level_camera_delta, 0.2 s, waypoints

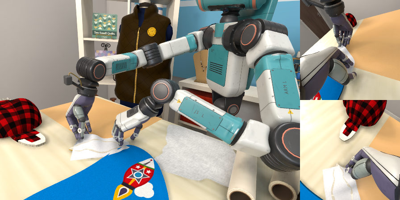R -210 313 520, 32 81 -49, -75 53 39, 0, tips 15 44 122, 21 53 120, 3 49 124, -13 48 120, -28 50 106. L -60 323 545, -4 97 25, 99 0 14, 22, tips 15 -29 122, 21 -66 123, 4 -66 123, -13 -67 119, -27 -69 108. Camera 1122, 2 32 95, 100 -6 0

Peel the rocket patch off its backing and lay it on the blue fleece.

R500497500t508542469i498476488m502485491r500501500l500500500 L500499500500500500501t500500500i500500500m499499500r500499500
